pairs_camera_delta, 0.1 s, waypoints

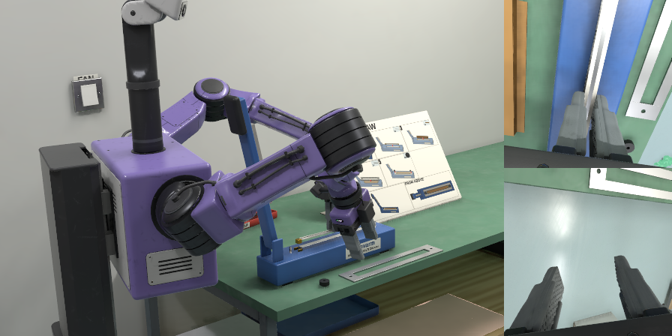R 246 167 1693, 34 79 50, 53 -61 59, 56. L 209 146 1947, 3 97 24, 58 18 -80, 11. Base. Camera 736, -5 -97 -25

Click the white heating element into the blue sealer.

R: position x=-1 y=+0 z=+0 rotation rx=-0.2 ry=+0.2 rz=+0.3 | L: position x=+0 y=+3 z=+1 grip=-11 | base forward=+0 left=+0 turn_left=+0.0
